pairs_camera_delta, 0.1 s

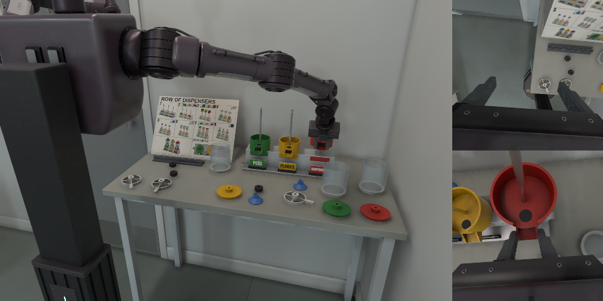R 384 -19 1254, 14 63 76, 96 9 -26, 35. L -471 -319 1353, 2 92 39, 96 9 -26, 110. Base. Camera 1491, -2 -92 -39

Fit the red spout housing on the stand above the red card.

R: position x=+1 y=+26 z=+11 rotation rx=+0.2 ry=+0.1 rz=-0.2 grip=-35 | L: position x=+0 y=+0 z=+0 rotation rx=+0.0 ry=+0.0 rz=-0.1 | base forward=+0 left=+0 turn_left=+0.0
